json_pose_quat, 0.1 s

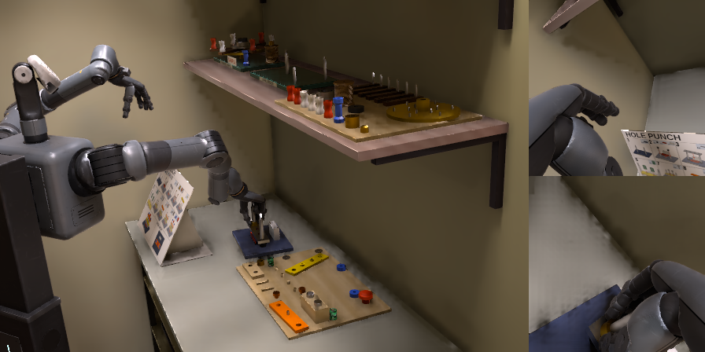R 719 -240 887, 0 -2 -100, 93 -36 1, 15, tips 18 30 124, 25 61 125, 6 62 125, -14 43 56. L 556 88 1315, 0 0 -100, -100 0 0, 96, tips 17 13 122, 29 -106 123, 6 -107 125, -18 -107 121. Base. Camera -1045 -1360 1779, 81 49 -33, 49 -87 -7
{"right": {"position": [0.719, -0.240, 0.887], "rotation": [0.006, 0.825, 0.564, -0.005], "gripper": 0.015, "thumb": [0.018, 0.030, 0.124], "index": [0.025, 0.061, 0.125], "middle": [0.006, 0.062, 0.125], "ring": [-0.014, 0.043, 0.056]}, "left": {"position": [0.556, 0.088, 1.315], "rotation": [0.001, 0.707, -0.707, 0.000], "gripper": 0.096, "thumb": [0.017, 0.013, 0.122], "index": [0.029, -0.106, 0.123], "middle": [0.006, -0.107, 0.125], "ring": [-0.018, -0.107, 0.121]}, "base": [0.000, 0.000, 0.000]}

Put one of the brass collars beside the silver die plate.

{"right": {"gripper": 0.001, "thumb": [0.018, 0.033, 0.123], "index": [0.025, 0.060, 0.124], "middle": [0.006, 0.061, 0.124]}}
